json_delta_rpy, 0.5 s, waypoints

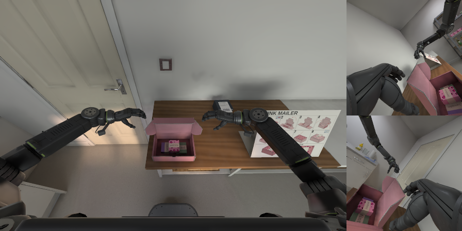R 486 -186 1095, 8 55 -83, 32 78 55, 70, tips 13 -2 104, 17 80 105, 3 81 105, -11 80 102, -23 81 89. L 497 177 1100, 10 -60 -79, -32 73 -60, 70, tips 13 2 104, 18 -81 105, 3 -81 105, -10 -81 102, -23 -80 90. Base. Head 0 49. Camera 132 0 1569, 66 0 -75, 0 -100 0

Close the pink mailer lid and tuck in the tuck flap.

{"right": {"position": {"x": 19.1, "y": 25.3, "z": 1.5}, "rotation": {"roll": 11.2, "pitch": -4.0, "yaw": 7.8}, "index": {"index_x": 0.0, "index_y": 0.5, "index_z": 0.1}, "middle": {"middle_x": 0.0, "middle_y": 0.8, "middle_z": -0.2}, "ring": {"ring_x": 0.0, "ring_y": 0.1, "ring_z": 0.0}, "little": {"little_x": -0.2, "little_y": 0.7, "little_z": -0.3}}, "left": {"position": {"x": 5.6, "y": -23.5, "z": -3.3}, "rotation": {"roll": -7.6, "pitch": -3.4, "yaw": -8.7}, "thumb": {"thumb_x": 0.1, "thumb_y": 0.0, "thumb_z": 0.0}, "middle": {"middle_x": 0.0, "middle_y": 0.2, "middle_z": 0.0}, "ring": {"ring_x": 0.0, "ring_y": -0.2, "ring_z": 0.0}, "little": {"little_x": -0.2, "little_y": -1.2, "little_z": -0.1}}, "base": {"forward": -0.1, "left": 0.0, "turn_left": 0.0}}
